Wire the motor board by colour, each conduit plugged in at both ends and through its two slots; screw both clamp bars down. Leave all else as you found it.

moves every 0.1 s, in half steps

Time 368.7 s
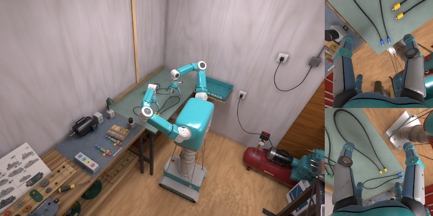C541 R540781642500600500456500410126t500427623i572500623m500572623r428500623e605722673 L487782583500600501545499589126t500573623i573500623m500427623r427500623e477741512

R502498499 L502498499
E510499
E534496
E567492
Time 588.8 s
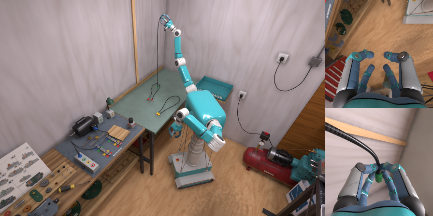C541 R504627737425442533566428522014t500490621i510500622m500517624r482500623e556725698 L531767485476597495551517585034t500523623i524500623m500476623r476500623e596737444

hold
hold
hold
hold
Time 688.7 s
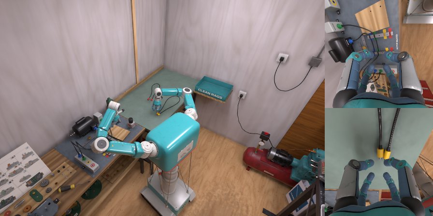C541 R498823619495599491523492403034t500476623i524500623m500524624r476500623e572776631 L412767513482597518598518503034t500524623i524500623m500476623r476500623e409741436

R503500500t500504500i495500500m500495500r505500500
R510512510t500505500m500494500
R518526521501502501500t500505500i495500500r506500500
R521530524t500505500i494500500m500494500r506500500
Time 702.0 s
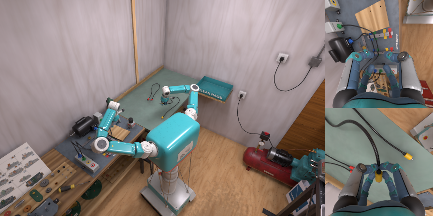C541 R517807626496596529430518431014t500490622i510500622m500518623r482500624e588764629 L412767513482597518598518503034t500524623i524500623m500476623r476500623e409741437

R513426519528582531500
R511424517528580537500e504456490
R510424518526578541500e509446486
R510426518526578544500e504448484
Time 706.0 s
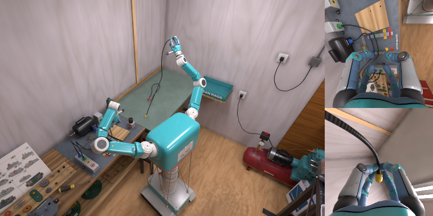C541 R528647650462435566569433473014t500490622i510500623m500518623r482500624e597735616 L412768512482597518598518503034t500524623i524500623m500476623r476500623e409741436

R501464499
R501470499
R503474497
R503478497
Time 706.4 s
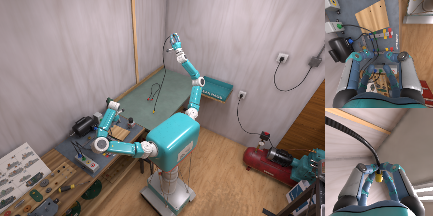C541 R528640651462435566569432474014t500490622i510500623m500518623r482500624e593732615 L412767513482597518598518503034t500524623i524500623m500476623r476500623e409741437

R500480497
R500480497
R501480499
R503480497
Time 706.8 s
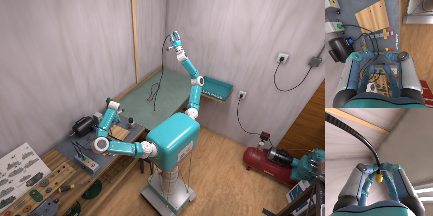C541 R528637650462435566569432473014t500490622i510500623m500518623r482500624e590729614 L412768513482597518598518503034t500524623i524500623m500476623r476500623e409741437

R503476497
R501468499
R501456499
R503446497
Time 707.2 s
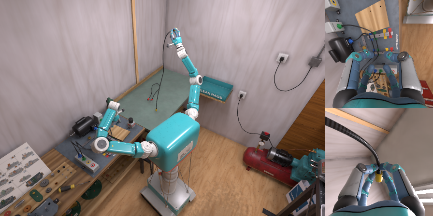C541 R528629651462435566569432474014t500490622i510500623m500518623r482500624e586726613 L412768513482597518598518503034t500524623i524500623m500476623r476500623e409741437

R503440497e471462473
R503442497
R503462497
R500484497t500523484
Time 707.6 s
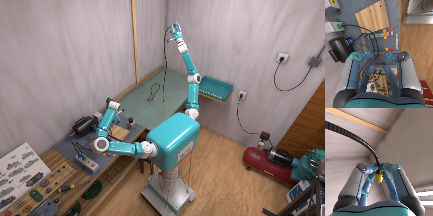C541 R528620650462436566569432474014t500490622i510500623m500518623r482500624e580718607 L412767512482597518598518503034t500524623i524500623m500476623r476500623e409741437

hold
hold
hold
hold
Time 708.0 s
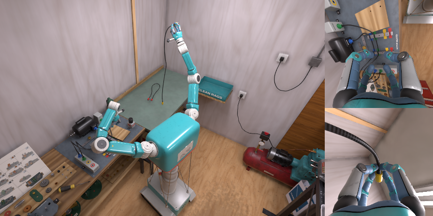C541 R528619650462435566569432474014t500490622i509500623m500518623r482500624e579718607 L412768513482597518598518503034t500524623i524500623m500476623r476500623e409741436

R503498500
hold
hold
hold
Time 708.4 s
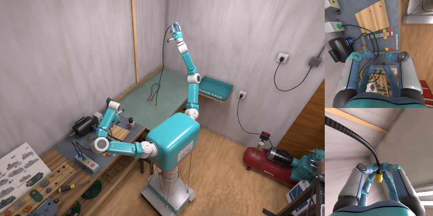C541 R528619650462435566569432474014t500490622i509500623m500518623r482500624e580718607 L412767513482597518598518503034t500524623i524500623m500476623r476500623e409741436

hold
hold
hold
hold
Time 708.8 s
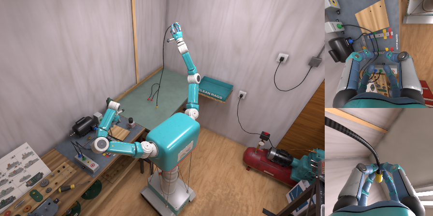C541 R528619650462436566569432474014t500490622i509500623m500518623r482500624e580718607 L412768513482597518598518503034t500524623i524500623m500476623r476500623e409741436

hold
hold
hold
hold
